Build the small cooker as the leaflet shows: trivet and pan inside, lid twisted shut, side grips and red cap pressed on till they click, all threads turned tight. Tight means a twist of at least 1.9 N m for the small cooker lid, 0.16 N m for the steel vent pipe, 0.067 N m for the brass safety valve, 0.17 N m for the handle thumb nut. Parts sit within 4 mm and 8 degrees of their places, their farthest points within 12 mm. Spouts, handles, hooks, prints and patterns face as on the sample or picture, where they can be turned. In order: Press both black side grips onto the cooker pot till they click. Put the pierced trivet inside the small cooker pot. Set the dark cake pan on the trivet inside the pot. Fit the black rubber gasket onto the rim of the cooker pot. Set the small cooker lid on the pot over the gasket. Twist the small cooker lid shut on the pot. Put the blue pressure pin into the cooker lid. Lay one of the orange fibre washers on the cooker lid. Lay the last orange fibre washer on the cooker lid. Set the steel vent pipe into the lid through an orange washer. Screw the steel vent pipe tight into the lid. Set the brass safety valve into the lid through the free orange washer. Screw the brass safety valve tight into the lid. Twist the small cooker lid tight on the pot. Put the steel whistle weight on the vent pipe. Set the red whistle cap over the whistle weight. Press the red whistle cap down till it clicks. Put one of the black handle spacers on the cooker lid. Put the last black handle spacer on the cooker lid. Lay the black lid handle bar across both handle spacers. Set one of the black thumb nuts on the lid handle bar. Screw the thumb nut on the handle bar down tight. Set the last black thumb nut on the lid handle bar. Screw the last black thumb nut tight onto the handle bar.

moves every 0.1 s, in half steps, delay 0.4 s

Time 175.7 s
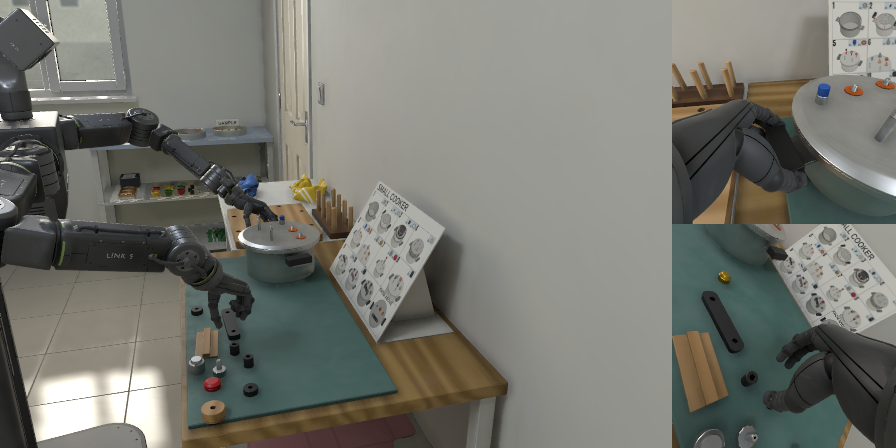C519 R440632479500600501571499571037t512515605i520565605m505565605r492534556l482533550e361566429 L440633619527577442409499458061t512490604i517417605m503416605r489420602l477421590e346566662

Lt501489499i500506501
Lt501492499i500505501r501501500
Lt501494500i500504501m500500501
Lt501495500i500504501m500499500r501500500
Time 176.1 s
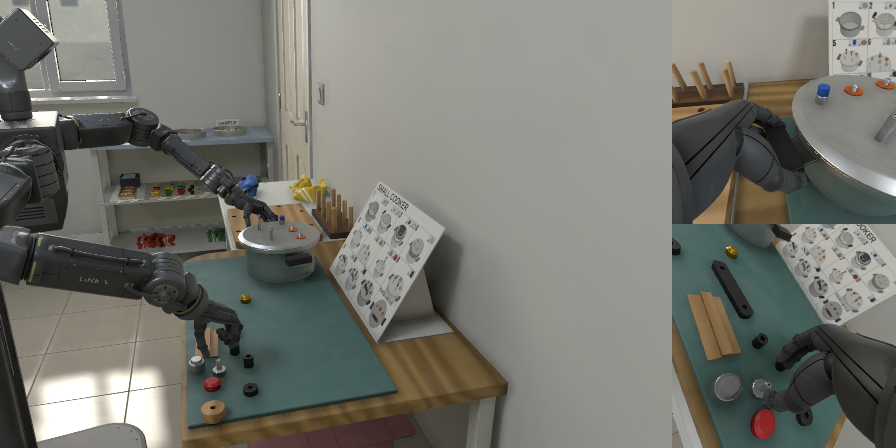C519 R438639470500600501571500570037t512515605i520565605m505565605r492534556l482533550e358567428 L440633619527577442409499458060t512490604i517418605m503417605r489420602l477421590e346566662

Lt500496500i500503501
Li500504501
R497496503 Lt501492499i500507501m500501500r500501500
Lt501488499i500510501m500503500
Lt501487498r500502500
Lt501488499i500507501
Lt501491499i500505501m500501500
Lt501493500i500504501m500500501
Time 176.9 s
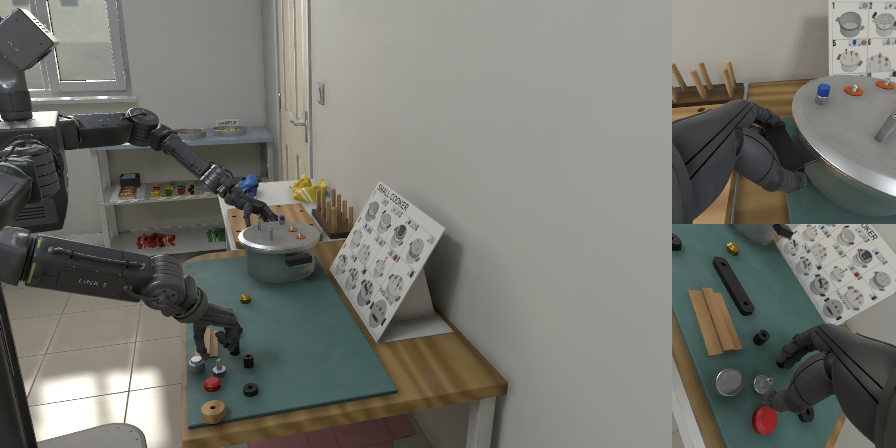C519 R438639470500600501571500570037t513515605i520565605m505565605r492534556l482533550e358567428 L440633619527577442409499458060t512490604i517418605m503416605r489420602l477421590e346566662

Lt501495500i500504501m500499500r501501500
R498506500 Lt500497500i500503501r501500500
R500518500
R500534500 Lt501494500i500506501m500501500r500501500
R500546500 Lt501489499i500509501m500502500
R499548498 Lt501486498i500510501m500503500r500502500
R498542500
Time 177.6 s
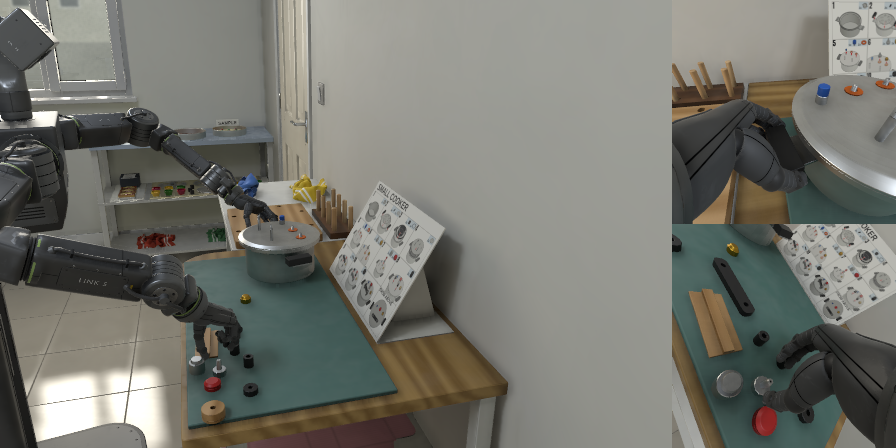C519 R438640470500600501571500570037t512515605i520565605m505565605r492534556l482533550e359567428 L440633619527577442409499458061t512490605i517417605m503416605r490420602l477421590e346566662

R498528500 Lt501489499i500507501m500501500
R498514500 Lt501492499i500505501
Lt500494500i500504501m500500501
Lt500495500i500503501m500499500
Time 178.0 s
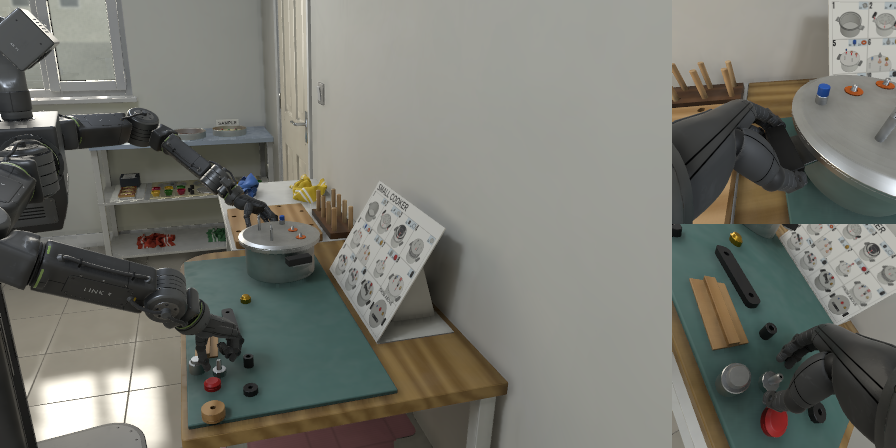C519 R438647470500600501571500570037t512515605i520565605m505565605r492534556l482533550e363567429 L440633619527577442409499458059t513490604i517418605m503417605r489420602l477421590e346566662

Rt500506500i500495500m500495500 Lt500496500r501501500
Lt500496500r501500500
Ri500495500m500495500 Lt501493499i500507501m500501500r500501500
Rt500505500i500495500m500495500 Lt501488499i500509501m500502500r500502500
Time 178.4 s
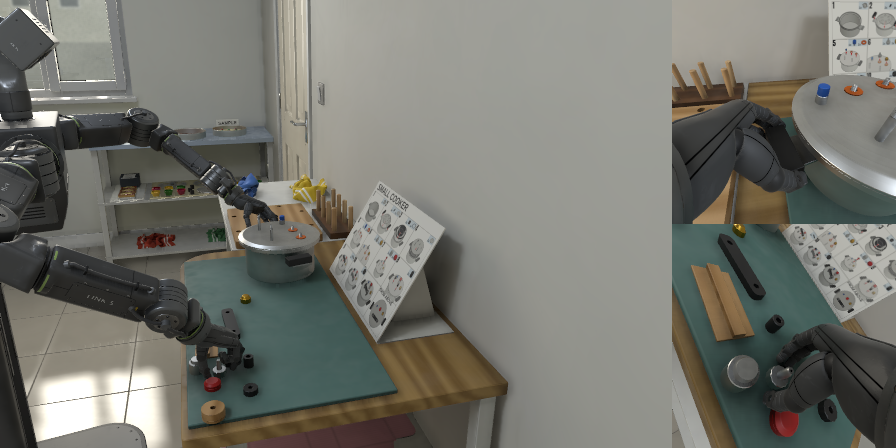C519 R438650470500600501571500570037t513515605i520565605m505565605r492534556l482533550e364567429 L440633619527577442409499458061t512490605i518417605m503416606r489421602l477421590e346566662

Rt500505500i500495500m500495500 Lt501487498i500510501m500503500
Rt500505500i500495500m500495500 Lt501488499i500507501
R498500501t500506500i500495500m500495500 Lt501491499i500506501m500501500
Rt500502499i500499500m501500500 Lt500493500i500504501m500500501
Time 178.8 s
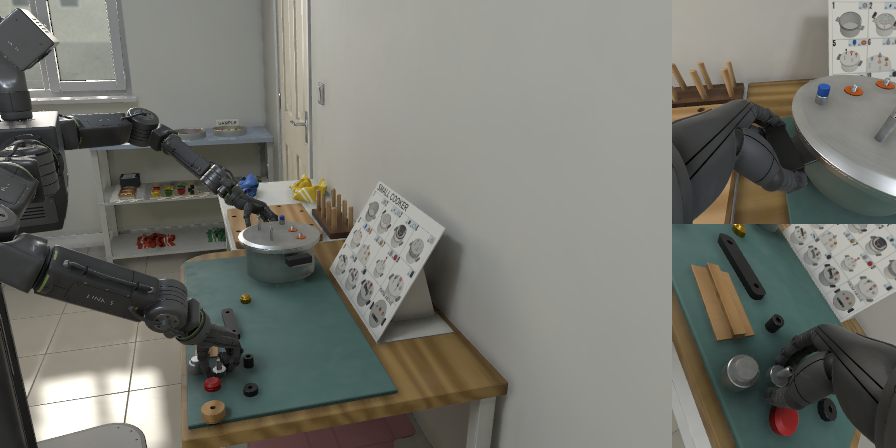C519 R438650470500600501571500570024t513521605i520557605m505557605r492534556l482533550e364567429 L440633619527577442409499458060t513490604i518418605m503417605r489421602l477421590e346566662

Rt500508498i500497499m500498499r500500499l500500499 Lt500495500m500499500
Rt501514496i499495498m500496498r500500497l500500498 Lt500496500i500503501r501501500
Rt502518495i499493498m499493497l501500498 Lt500496500
Rt502516495r500500498l501500498 Lt501493499i499506501m500501500
